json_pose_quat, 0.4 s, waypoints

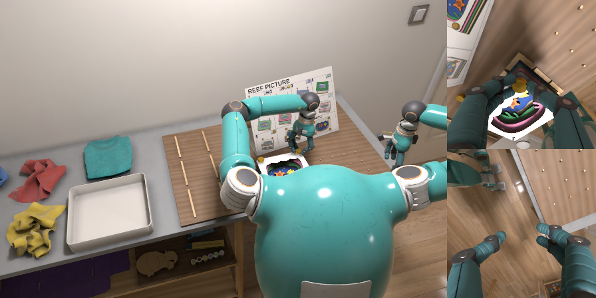R 295 -316 187, -1 1 -100, 99 -13 -1, 49, tips 0 -34 145, 12 32 146, -12 32 146. L 449 -12 104, -9 7 -99, -60 -80 0, 16, tips 0 16 145, 12 -16 146, -12 -17 146. Base. Camera -611 252 1174, 71 3 -71, 1 -100 -4
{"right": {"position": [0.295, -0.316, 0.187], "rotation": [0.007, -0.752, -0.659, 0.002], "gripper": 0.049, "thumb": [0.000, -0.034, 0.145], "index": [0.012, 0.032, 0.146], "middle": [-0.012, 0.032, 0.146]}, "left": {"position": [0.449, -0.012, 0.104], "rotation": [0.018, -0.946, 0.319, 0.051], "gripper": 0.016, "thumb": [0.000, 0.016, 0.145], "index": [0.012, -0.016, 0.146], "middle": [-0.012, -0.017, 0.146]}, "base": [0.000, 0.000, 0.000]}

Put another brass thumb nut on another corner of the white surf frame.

{"right": {"index": [0.012, 0.031, 0.147]}, "left": {"position": [0.447, -0.010, 0.104], "rotation": [0.042, -0.695, 0.717, 0.037], "gripper": 0.001, "thumb": [0.000, 0.003, 0.140], "index": [0.012, -0.007, 0.143], "middle": [-0.012, -0.007, 0.143]}}
